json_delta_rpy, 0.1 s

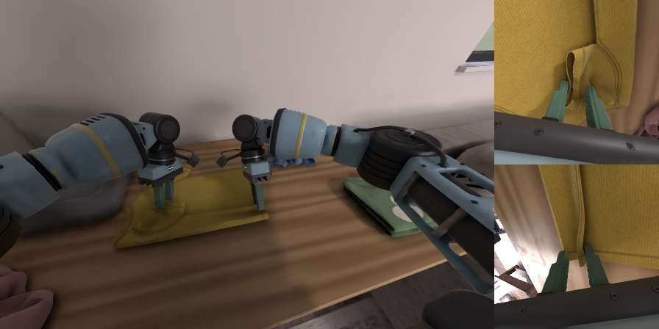R 518 -136 792, -53 1 -85, 85 -1 -53, 25. L 599 120 790, -29 18 -94, -80 49 34, 25. Base. Head -16 38. Camera 243 -23 1165, 76 -21 -62, -27 -96 0

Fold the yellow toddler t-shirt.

{"right": {"position": {"x": 4.3, "y": -0.4, "z": 0.6}, "grip": 0.25}, "left": {"position": {"x": 4.8, "y": -2.2, "z": 0.7}}}
